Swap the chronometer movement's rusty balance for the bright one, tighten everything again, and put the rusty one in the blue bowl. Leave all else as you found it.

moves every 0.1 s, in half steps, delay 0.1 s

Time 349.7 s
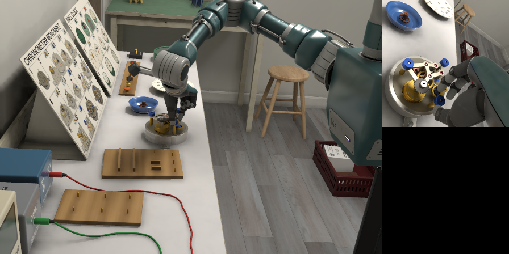C525 R499637556504600507524492597020t515528624i523565625m504562624r490540566l479539559e533563589

hold
hold
R501498498500498500500m501501500
hold
hold
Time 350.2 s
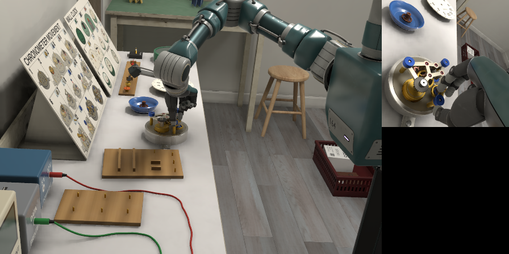C525 R499637555505600508521492597022t515528624i523565625m506565625r490540566l479539559e533563589

R504498498500476500500
R504498498500448500500e518490519
R504496498497418500500
R504494498497400500500
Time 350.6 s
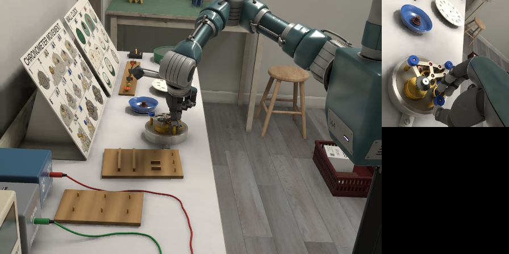C525 R499637556504600508504492600022t515528624i523565625m507565625r490540566l479539559e534562591

R504496498496390499500
R503498497496386499500e592550593
R503500497494386500500e615584602
R503500500496386502500
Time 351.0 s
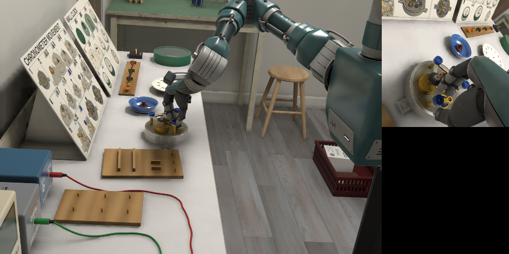C525 R499636555499600506436495577022t515528624i523565625m507566625r490540566l479539559e548565605

R503498503496390502500
R502498501496394502500
R500500500496402502500
R500500500496410502500
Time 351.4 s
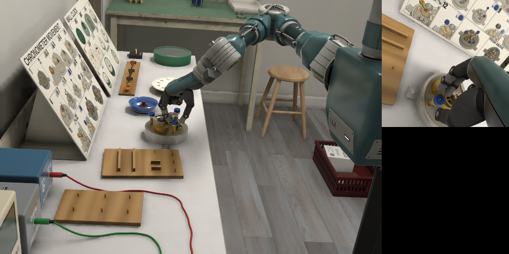C525 R499637555497600501401496510022t515528624i523565625m507566625r490540566l479539559e573581620

R501502498496416499500
R500500500496418499500
R500500500496418499500
R500500500494418500500
